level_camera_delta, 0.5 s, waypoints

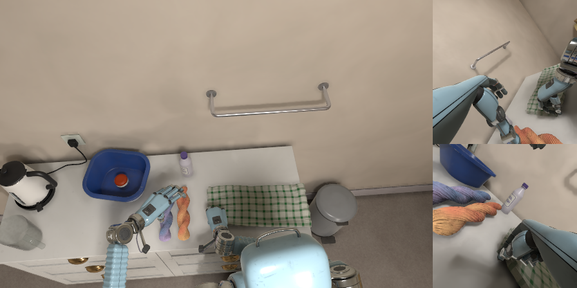R -50 1396 445, 0 100 0, -24 0 97, 0, tips 18 78 126, 18 96 125, 7 70 72, -10 65 58, -22 62 51. L -199 1189 431, 17 97 19, -63 26 -73, 108, tips 16 -26 127, 25 -151 128, 6 -151 128, -11 -152 122, -28 -150 107. Camera 2232, -2 86 52, 100 2 0

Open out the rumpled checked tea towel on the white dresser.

R540440506496498513500t499515494i503484495m500499497r500500500l501500500 L500500500499500500466t500483501i500515500m500517500r500518500l500514499
